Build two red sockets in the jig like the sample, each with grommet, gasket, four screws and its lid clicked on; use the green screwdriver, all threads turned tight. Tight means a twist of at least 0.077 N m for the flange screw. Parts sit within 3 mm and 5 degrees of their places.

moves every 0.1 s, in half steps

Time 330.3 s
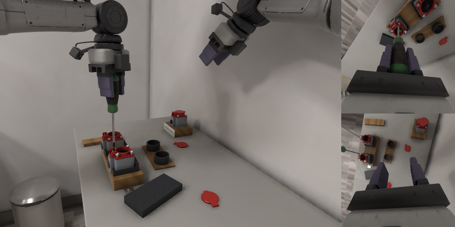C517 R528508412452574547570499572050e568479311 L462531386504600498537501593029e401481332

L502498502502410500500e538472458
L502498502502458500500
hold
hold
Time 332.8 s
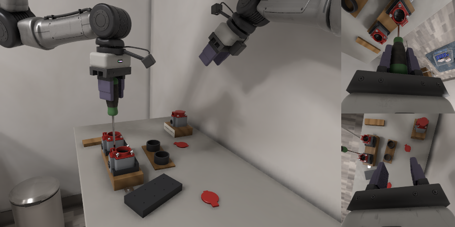C517 R528508412452574547570499572050e568479311 L462533387496600502446500416029e388490417

L504502501500624500500
L504502501500624500500
L504502499502624498500
L504502499502624498500
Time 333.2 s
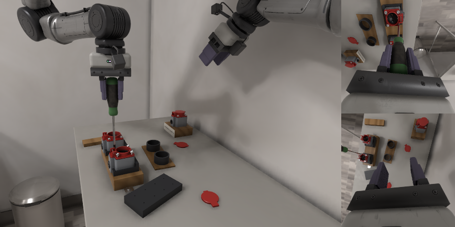C517 R528508412452574547570499572050e568479311 L462533387499600504402500479029e397483435

L504502499500624500500
L504502499500624500500
L504502497500624498500
L503502495502624498500
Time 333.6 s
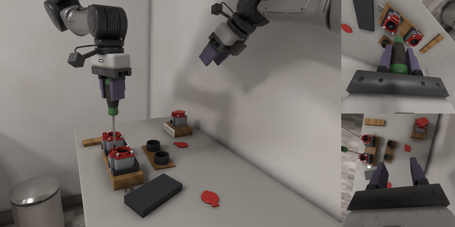C517 R528508412452574547570499572050e568479311 L462533387503600502430501571029e411474449

L503502495502624500500
L504502497500616500500
L502496498500570500500
L500488498500514498500e496500499
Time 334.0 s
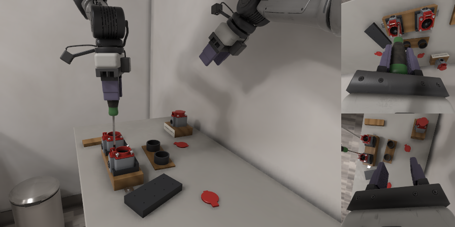C517 R528508413453574547570499572050e568479311 L463533387504600500497500600029e427463457

L501486496500450498500e436542475
L500490500500404500500e411560457
L500494500500380500500
L500496500500376500500
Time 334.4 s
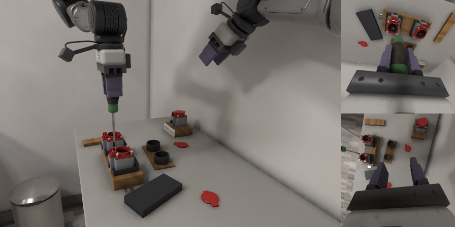C517 R528508412452574547570500572050e568479311 L463531387504600502444500583029e412473450

L500500500502378500500
L500502502502380500500e446542439
L500500500500380500500
L498500502500378500500
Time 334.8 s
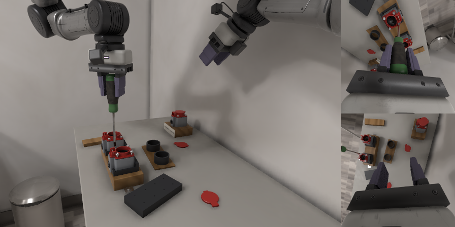C517 R528508412452574547570500572050e568479311 L462531387501600504402500520029e399482437

L498500498500378500500
L498500498502376500500
L498500498502376500500
L498502498500378500500
